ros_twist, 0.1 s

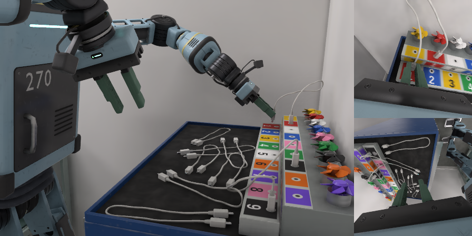R 362 -196 197, 23 44 -87, -96 -5 -27, 30. L 624 339 76, 76 -5 -65, -7 -100 1, 11. Base. Camera 575 -730 310, -22 94 -24, 97 23 0

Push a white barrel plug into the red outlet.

right_twist: {linear: {x: 0.000, y: 0.000, z: 0.000}, angular: {x: 0.00, y: 0.00, z: 0.00}}
right_gripper: {position: 0.030}
left_twist: {linear: {x: 0.026, y: 0.001, z: -0.018}, angular: {x: 0.00, y: 0.00, z: 0.00}}
left_gripper: {position: 0.000}
cmd_vel: {linear: {x: 0.000, y: 0.000}, angular: {z: 0.00}}
